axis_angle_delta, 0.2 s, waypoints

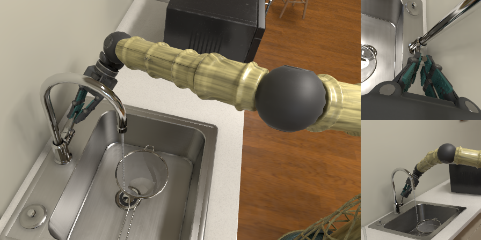R 787 -830 1037, 63 6 -77, 46 -84 31, 11. Camera 941 -231 1719, -45 -48 -75, -82 56 13

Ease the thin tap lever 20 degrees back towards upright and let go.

position: 0.0 -0.1 0.0; gripper: 0.0
